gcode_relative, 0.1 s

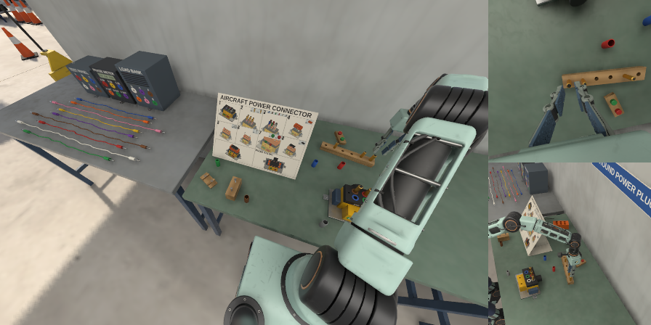R 635 -256 108, -2 1 -100, 0 100 1, 26. Base. Camera -10 159 656, 55 20 -81, 33 -94 0

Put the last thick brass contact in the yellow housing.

G91 G1 X0.4 Y0.3 Z-0.7 A0.0 B0.0 C0.0 S26.2
